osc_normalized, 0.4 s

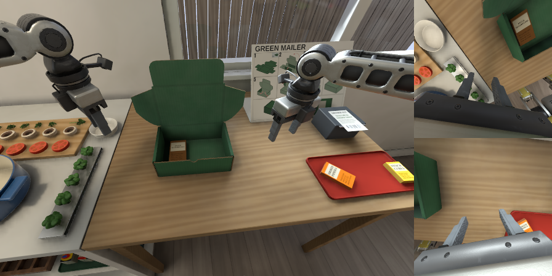R 452 -280 122, 1 1 -100, 31 -95 0, 70. L 481 230 179, 0 0 -100, -72 -69 0, 40. Base. Head -7 46. Camera 120 -10 474, 69 -8 -72, -12 -99 0

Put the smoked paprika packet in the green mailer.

[-0.351, -0.627, 0.001, -0.002, 0.002, 0.381, -0.28, 0.000, 0.000, 0.000, 0.000, 0.000, 0.000, 0.26, 0.000, 0.000, 0.000, 0.000, 0.000]
